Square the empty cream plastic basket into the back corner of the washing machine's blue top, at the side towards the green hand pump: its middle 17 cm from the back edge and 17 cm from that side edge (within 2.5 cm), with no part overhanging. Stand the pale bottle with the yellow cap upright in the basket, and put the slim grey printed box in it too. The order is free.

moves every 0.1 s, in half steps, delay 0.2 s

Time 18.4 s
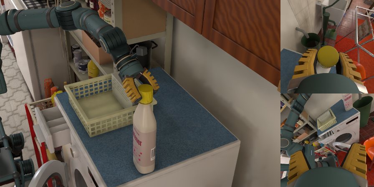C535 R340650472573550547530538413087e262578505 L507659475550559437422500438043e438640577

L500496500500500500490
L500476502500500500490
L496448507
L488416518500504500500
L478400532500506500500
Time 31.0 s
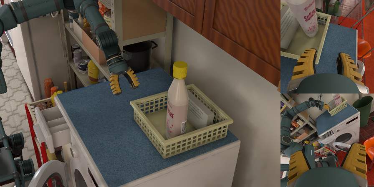C535 R340650472573550547530538413087e262578505 L489692532539572443416502446051e430638632

L471484509493488496500
L486492505
L496498501498498500500
hold
hold
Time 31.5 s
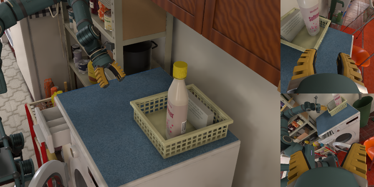C535 R340650472573550547530538413087e262578505 L478686536550565442424500435051e424635641

hold
hold
hold
hold
hold
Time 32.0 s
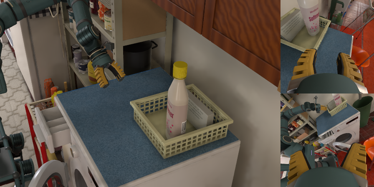C535 R340650472573550547530538413087e262578505 L478686536550564442424500435051e424636641

hold
hold
hold
hold
hold
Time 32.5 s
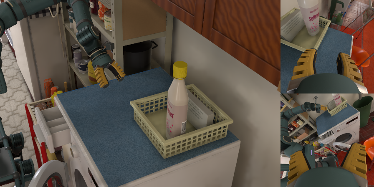C535 R340650472573550547530538413087e262578505 L478686536550564442424500435051e424636641

done
